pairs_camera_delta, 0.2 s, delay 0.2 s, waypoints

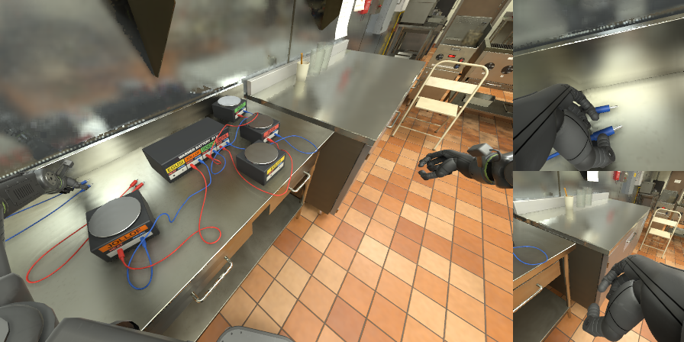R 441 -1 502, -47 39 79, 50 -63 60, 10, tips 14 24 91, 14 56 92, 5 37 62, -8 34 55, -18 33 50. L -667 58 712, 23 35 91, 92 24 -32, 12, tips 14 -22 90, 15 -57 92, 6 -37 62, -8 -34 55, -18 -33 50. Base. Head 10 45. Camera 564, 0 -71 -71

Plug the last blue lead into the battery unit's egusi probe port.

R: position x=+0 y=+0 z=+0 grip=+1 thumb thumb_x=+0 thumb_y=+0 thumb_z=+0 index index_x=+0 index_y=+1 index_z=+0 middle middle_x=+0 middle_y=+0 middle_z=+0 ring ring_x=+0 ring_y=+0 ring_z=+0 little little_x=+0 little_y=+0 little_z=-1 | L: position x=+5 y=+10 z=+20 rotation rx=+0.1 ry=+2.0 rz=+2.2 grip=+1 thumb thumb_x=+0 thumb_y=+0 thumb_z=+0 index index_x=+0 index_y=+0 index_z=-1 middle middle_x=+0 middle_y=+0 middle_z=-1 ring ring_x=+0 ring_y=+0 ring_z=+0 little little_x=+0 little_y=+1 little_z=-1 | base forward=+0 left=+0 turn_left=-0.1 | head pan=-0.1 tilt=+0.0
